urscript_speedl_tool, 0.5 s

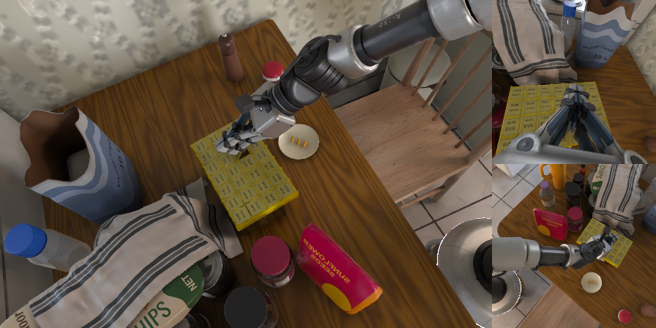R -125 628 351, -73 67 -14, -19 0 98, 0. Camera 858, -13 89 43, 99 14 0

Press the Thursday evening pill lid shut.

speedl(in_tool([-0.071, 0.027, 0.010, 0.00, 0.00, 0.00]), a=5)
rq_move(254)
